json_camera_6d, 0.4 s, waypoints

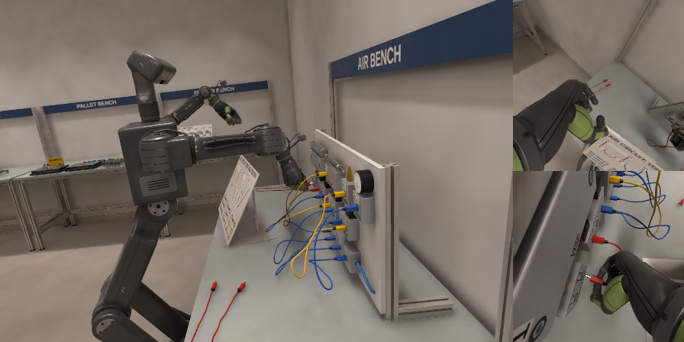R 207 64 1250, 59 58 57, 1 70 -71, 2, tips 19 34 106, 19 58 109, 6 45 65, -10 42 58, -21 41 53. L -96 -241 1538, 49 79 -38, -51 -9 -85, 14, tips 17 -27 106, 17 -67 108, 7 -44 74, -10 -41 65, -21 -39 60. Base. Camera 554, -11 -96 -25
{"right": {"position": [0.207, 0.064, 1.250], "rotation": [0.811, -0.422, -0.406, 0.006, 0.700, -0.714], "gripper": 0.002, "thumb": [0.019, 0.034, 0.106], "index": [0.019, 0.058, 0.109], "middle": [0.006, 0.045, 0.065], "ring": [-0.010, 0.042, 0.058], "little": [-0.021, 0.041, 0.053]}, "left": {"position": [-0.096, -0.241, 1.538], "rotation": [0.704, -0.612, -0.362, -0.514, -0.087, -0.854], "gripper": 0.014, "thumb": [0.017, -0.027, 0.106], "index": [0.017, -0.067, 0.108], "middle": [0.007, -0.044, 0.074], "ring": [-0.010, -0.041, 0.065], "little": [-0.021, -0.039, 0.060]}, "base": [0.000, 0.000, 0.000]}

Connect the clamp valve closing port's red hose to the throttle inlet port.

{"right": {"position": [0.211, 0.063, 1.257], "rotation": [0.811, -0.422, -0.405, 0.007, 0.700, -0.714], "gripper": 0.000, "thumb": [0.018, 0.035, 0.105], "index": [0.018, 0.054, 0.107], "middle": [0.006, 0.045, 0.065], "ring": [-0.010, 0.042, 0.058], "little": [-0.021, 0.041, 0.053]}, "left": {"position": [-0.096, -0.241, 1.538], "rotation": [0.704, -0.611, -0.361, -0.514, -0.087, -0.853], "gripper": 0.014, "thumb": [0.017, -0.027, 0.106], "index": [0.018, -0.068, 0.108], "middle": [0.007, -0.044, 0.074], "ring": [-0.010, -0.041, 0.065], "little": [-0.021, -0.039, 0.059]}, "base": [0.000, 0.000, 0.000]}
